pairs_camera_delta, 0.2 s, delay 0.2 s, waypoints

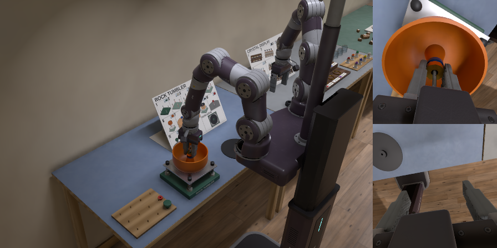R 457 -190 1870, 0 82 57, 70 -40 59, 94. L 17 126 1672, 0 82 57, 87 28 -41, 29. Base. Camera 1219, 0 -82 -57

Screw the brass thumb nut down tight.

R: position x=+0 y=+0 z=+0 rotation rx=+0.5 ry=-0.1 rz=+0.1 | L: position x=+1 y=-1 z=+0 rotation rx=+0.1 ry=+41.8 rz=+28.5 grip=-8 | base forward=+0 left=+0 turn_left=+0.0
